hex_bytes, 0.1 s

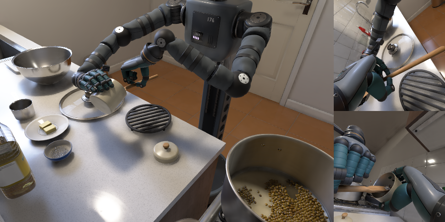R -167 384 606, 69 31 -66, 6 -93 -37, 74, tips 15 2 124, 21 90 125, 4 92 125, -13 92 121, -27 89 109. L -108 423 715, -10 99 -10, 89 5 -46, 0, tips 17 -36 105, 19 -55 107, 6 -45 63, -10 -43 56, -22 -42 51. Camera 1418, 1 59 80, 100 -2 0

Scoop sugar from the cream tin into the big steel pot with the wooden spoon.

80080080080080080062E8008008008008008008008008008008008008008008008A78037AE812853816FFF800800800800800800800800800800800800800800800
